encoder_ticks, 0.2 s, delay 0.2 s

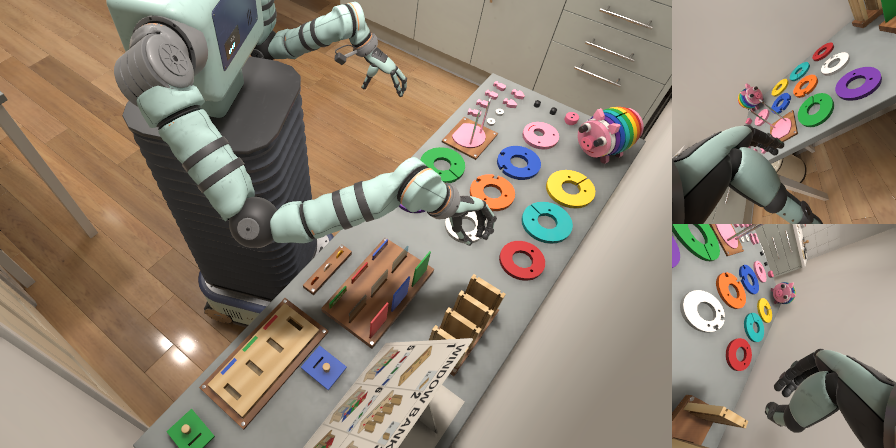R joints 39 32 -19 84 54 -70 -12, 624 -240 212, 40 -29 -87, 67 74 7, 17, tips 13 26 103, 18 54 104, 4 57 105. L joints -8 6 -8 135 33 -106 41, 342 216 139, 0 0 -100, -100 0 0, 81, tips 13 10 103, 18 -89 104, 3 -90 105. Torso joints 341. Base. Camera 535 -814 1023, -18 54 -82, 96 28 -3
2495,2417,1833,3002,2666,1253,1917,17,13,26,103,18,54,104,4,57,105,1954,2112,1962,3584,2428,844,2514,81,13,10,103,18,-89,104,3,-90,105,341,0,0,2048

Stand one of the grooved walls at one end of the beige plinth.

2506,2429,1777,2810,2762,1512,1500,25,12,20,104,18,59,105,4,58,106,1954,2112,1962,3584,2429,844,2514,81,13,10,103,18,-89,104,3,-90,105,341,0,0,2048
